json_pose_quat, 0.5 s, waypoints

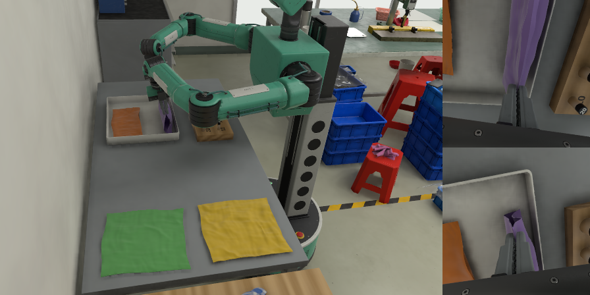R 548 -242 110, -17 0 -99, -99 3 17, 2. L 551 -35 111, -17 -1 -98, -98 2 17, 2. Base. Camera 739 1407 938, -24 -79 -57, -97 25 6
{"right": {"position": [0.548, -0.242, 0.110], "rotation": [0.062, 0.694, -0.715, -0.058], "gripper": 0.002}, "left": {"position": [0.551, -0.035, 0.111], "rotation": [0.065, 0.697, -0.712, -0.057], "gripper": 0.002}, "base": [0.000, 0.000, 0.000]}

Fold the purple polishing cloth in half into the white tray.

{"right": {"position": [0.581, -0.242, 0.085], "rotation": [0.092, 0.693, -0.710, -0.087], "gripper": 0.000}, "left": {"position": [0.585, -0.036, 0.084], "rotation": [0.094, 0.693, -0.710, -0.087], "gripper": 0.000}}
